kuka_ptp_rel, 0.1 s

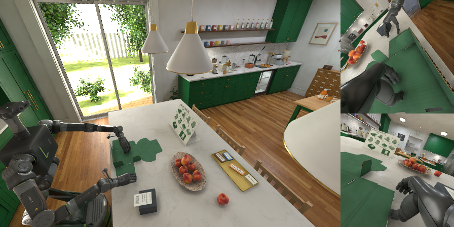R joints 34 49 -40 89 51 -32 31, 581 -272 27, 30 36 -88, 95 1 32, 58, tips 12 13 124, 21 86 125, 4 86 125, -12 86 122, -28 88 110. L joints 61 18 -57 60 79 -66 -44, 571 49 17, 1 0 -100, -30 95 0, 27, tips 14 -25 123, 20 -66 124, 4 -68 125, -12 -70 122, -28 -72 109. Torso joints 380. Base. Camera 658 -1024 1042, 29 80 -53, 94 -35 -1

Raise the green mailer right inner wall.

R: PTP_REL {A1 0.62, A2 0.39, A3 -0.22, A4 1.01, A5 -0.50, A6 -0.87, A7 1.23}
R: GRIP(66.5)
L: PTP_REL {A1 -0.04, A2 0.06, A3 0.00, A4 0.14, A5 -0.02, A6 0.01, A7 0.06}
L: GRIP(26.0)
